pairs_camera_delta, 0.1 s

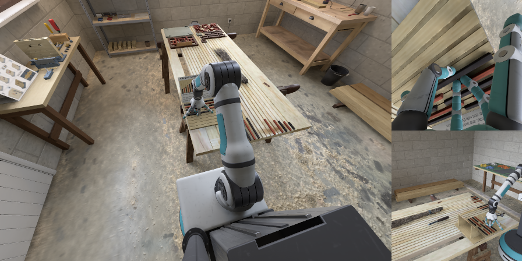R 12 -140 1010, -1 56 83, -25 -80 54, 18, tips 0 -18 147, 112 -36 130, 10 13 146, -10 13 146, -109 -35 133. Base. Head -15 56. Camera 1538, 0 -56 -83

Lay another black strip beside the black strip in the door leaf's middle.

position x=-1 y=+2 z=+2 rotation rx=-0.1 ry=+0.0 rz=-0.1 grip=+3 thumb thumb_x=+0 thumb_y=+0 thumb_z=+0 index index_x=+2 index_y=+0 index_z=-2 middle middle_x=+0 middle_y=+1 middle_z=+1 ring ring_x=-1 ring_y=+2 ring_z=+1 little little_x=-4 little_y=-1 little_z=-4 | base forward=+0 left=+0 turn_left=+0.0 | head pan=+0.2 tilt=+0.0
